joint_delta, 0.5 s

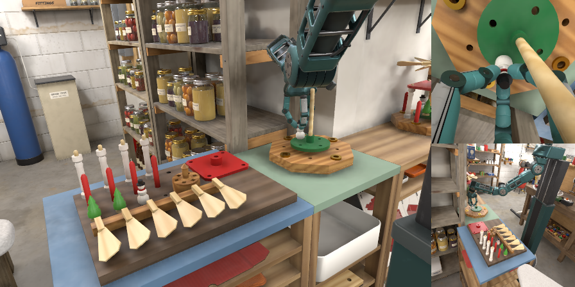R joints 19 41 58 -36 -82 -120, 566 -239 901, -6 -1 -100, -17 99 0, 11, tips 0 -13 152, 13 8 152, -11 6 152. Torso joints 722. Base. Camera -216 317 1213, 88 -30 -36, -35 -94 -6

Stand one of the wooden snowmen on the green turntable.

R500500500500500500512t500491500i507504500m492505500 B500500500
